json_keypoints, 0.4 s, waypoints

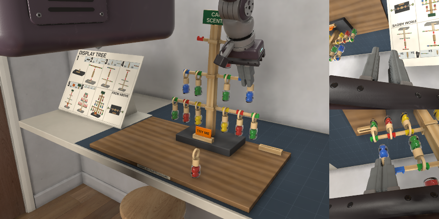R 560 -130 247, 49 1 -87, -2 100 0, 4. L 459 377 329, 44 -24 -87, 48 88 0, 21. Base. Camera -196 -438 432, 74 59 -32, 62 -78 -1
{"right": {"points": [501.0, -131.6, 351.4, 560.5, -142.3, 247.0, 560.0, -118.0, 247.0]}, "left": {"points": [406.5, 406.3, 432.7, 469.0, 395.5, 328.7, 449.2, 359.1, 328.9]}, "base": [0.0, 0.0, 0.000]}

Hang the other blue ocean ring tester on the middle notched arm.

{"right": {"points": [498.7, -114.1, 351.3, 558.5, -121.6, 247.0, 557.8, -101.3, 247.1]}, "left": {"points": [405.3, 405.4, 431.5, 468.6, 394.8, 328.0, 449.0, 358.3, 328.0]}, "base": [-0.2, -0.2, 0.000]}
